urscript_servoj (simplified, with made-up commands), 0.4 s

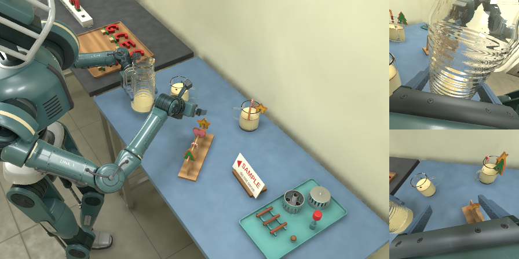R joints 60 5 -62 81 -123 58 -4, 533 158 171, 31 68 -66, 92 -40 1, 110. L joints -33 33 28 120 -71 65 -67, 334 276 119, 53 -80 -29, -81 -58 11, 97. Torso joints 488. Base. Camera 626 -911 1176, -5 69 -72, 100 7 0
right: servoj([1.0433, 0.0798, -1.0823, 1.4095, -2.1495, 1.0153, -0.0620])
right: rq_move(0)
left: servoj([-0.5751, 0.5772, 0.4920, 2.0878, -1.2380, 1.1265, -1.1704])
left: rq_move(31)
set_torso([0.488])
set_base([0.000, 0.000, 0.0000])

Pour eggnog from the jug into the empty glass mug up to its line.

right: servoj([1.0420, 0.0827, -1.0822, 1.4154, -2.1513, 1.0154, -0.0596])
left: servoj([-0.4913, 0.5527, 0.4292, 1.9383, -1.2585, 1.1338, -1.3662])
left: rq_move(54)
